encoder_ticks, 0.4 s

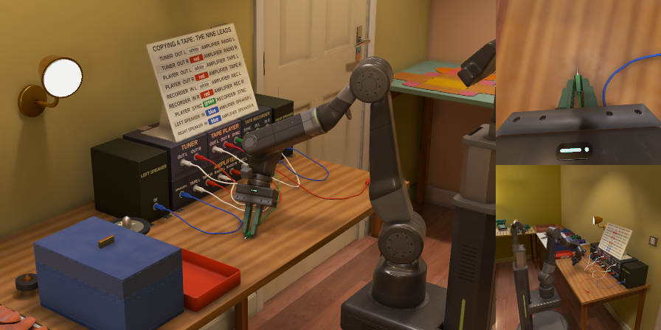R joints -22 20 95 33 64 -96, 412 207 816, -13 48 -87, 97 24 -1, 14. Torso joints 242. Base. Camera -775 1728 1738, 58 -74 -35, -79 -62 -1
1793,2277,3135,2429,2777,951,14,242,0,0,2048

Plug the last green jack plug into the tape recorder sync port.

1795,2269,3132,2427,2783,958,0,242,0,0,2048
